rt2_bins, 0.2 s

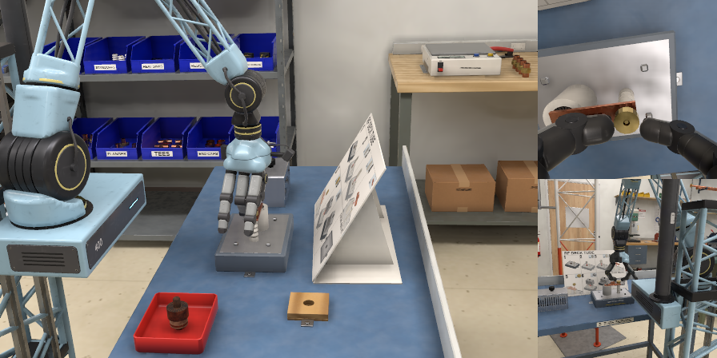R 429 219 923, 0 -1 -100, -16 -99 1, 23, tips 0 -24 158, 30 112 167, 0 22 161, -30 108 170. Camera 684 -1120 1520, -15 92 -36, 99 14 -4

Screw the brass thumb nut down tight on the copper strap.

0 128 128 128 128 128 203 216 128 128 128 128 132 124 128 128 128 128 134 124
